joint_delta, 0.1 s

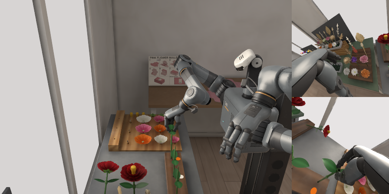R joints 109 55 -82 139 77 -90 116, 428 14 234, -1 0 -100, 99 -15 0, 1, tips 16 33 123, 24 57 125, 6 44 67, -13 42 60. L joints 106 135 -58 103 -84 107 -155, 300 478 472, 0 0 -100, -82 -58 -1, 96, tips 17 13 122, 29 -106 123, 6 -107 125, -18 -107 121. Torso joints 583. Base. Camera 594 1067 910, -3 -91 -42, -100 4 -1

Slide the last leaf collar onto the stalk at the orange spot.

R499498498501497500503499t501505499i499495498m500500500r500500500 B500500500
